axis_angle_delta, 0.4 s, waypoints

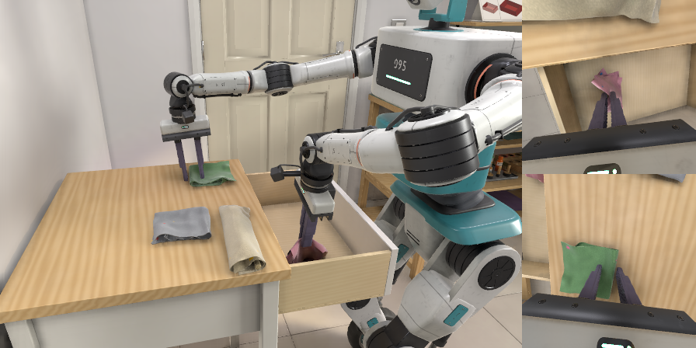R 607 -238 815, -9 0 -100, 100 -1 -9, 35. L 363 51 751, 0 -21 -98, 0 -98 21, 8. Base. Camera 636 778 1270, -20 -89 -41, -98 22 0

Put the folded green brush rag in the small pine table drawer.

right position: -0.1 0.0 0.0; rotation: -0.22 -0.72 -0.65 0.1; gripper: 2.9
left position: 0.1 2.7 -2.3; rotation: 1.00 0.02 0.01 3.9; gripper: 0.7
base: 0.0 0.0 0.0
